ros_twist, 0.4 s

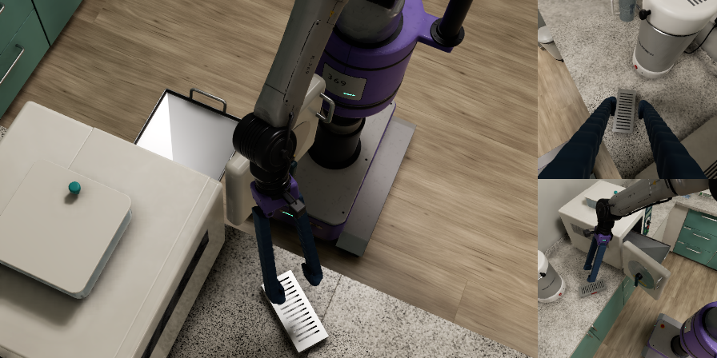R 787 115 1101, 24 31 -92, 79 -61 1, 61. Camera 1247 193 2652, -39 -13 -91, -41 91 4

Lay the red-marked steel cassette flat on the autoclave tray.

twist: {linear: {x: -0.027, y: -0.006, z: -0.172}, angular: {x: -0.03, y: 0.05, z: 0.00}}
gripper: {position: 0.132}
